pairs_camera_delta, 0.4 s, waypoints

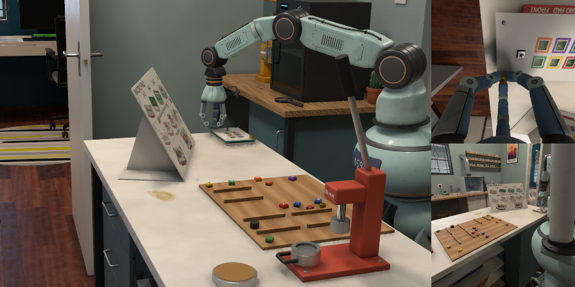R -8 -69 2350, -2 97 26, -17 25 -95, 10, tips 0 -14 146, 12 6 146, -11 6 147. Base. Camera 590, 2 -96 -26

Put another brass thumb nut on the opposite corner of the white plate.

position x=+0 y=+1 z=+1 rotation rx=-0.8 ry=+53.5 rz=+14.5 grip=-10 thumb thumb_x=+0 thumb_y=+10 thumb_z=-5 index index_x=-10 index_y=-7 index_z=-6 middle middle_x=+10 middle_y=-8 middle_z=-6 | base forward=+0 left=+0 turn_left=+0.0
